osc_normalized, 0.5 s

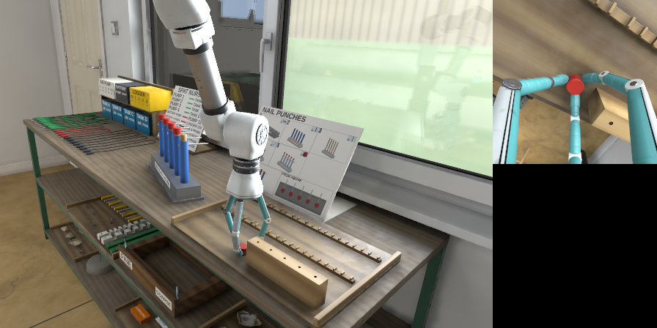R -62 -766 24, 0 0 -100, -89 -46 0, 23, tips 0 -18 199, 16 9 199, -16 9 199. Base. Camera -775 -554 509, 90 -27 -34, -27 -96 4

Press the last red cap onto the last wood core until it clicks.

[0.043, 0.010, 0.152, 0.000, 0.000, 0.000, 0.94, 0.000, 0.080, -0.033, -0.108, -0.062, -0.058, 0.106, -0.061, -0.057, 0.000, 0.000, 0.000]
